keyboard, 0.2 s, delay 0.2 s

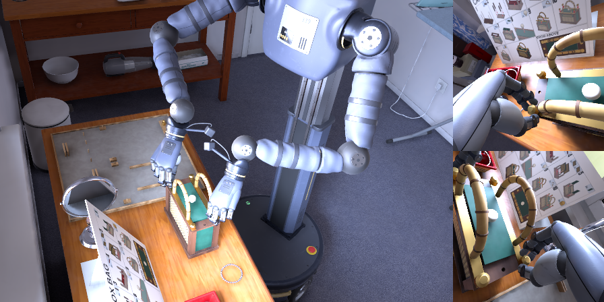R -80 1054 1025, 0 100 0, -37 0 -93, 11, tips 15 33 124, 24 59 125, 6 59 126, -10 40 66, -22 39 60. L 68 1054 891, 0 100 0, 46 0 89, 12, tips 15 -31 125, 24 -59 126, 6 -57 126, -10 -40 66, -22 -39 60. Base. Camera 1202, 6 67 74, 100 -9 0

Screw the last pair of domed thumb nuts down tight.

R> e13 x11 thumb 1 7 -2 index 0 -2 0 middle 0 -2 -1 ring 0 0 -3 little 1 0 -3 L> e20 x12 thumb 0 -3 -1 index 0 1 -1 middle 0 3 -1 ring 0 0 -2 little 1 -1 -3
